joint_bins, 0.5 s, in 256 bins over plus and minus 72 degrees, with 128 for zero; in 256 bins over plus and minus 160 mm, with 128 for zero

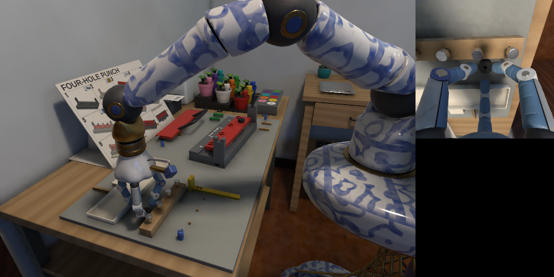R joints -38 56 -20 70 20 57 -42, 579 260 42, -1 0 -100, 54 84 -1, 29, tips 0 -23 146, 19 11 146, -20 12 146. Torso joints 521. Base. Camera 262 648 453, 32 -83 -45, -94 -34 -3

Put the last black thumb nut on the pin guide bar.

128 129 128 128 128 127 128 52 128 130 128 126 127 128 129 127 128 128 128 128 128
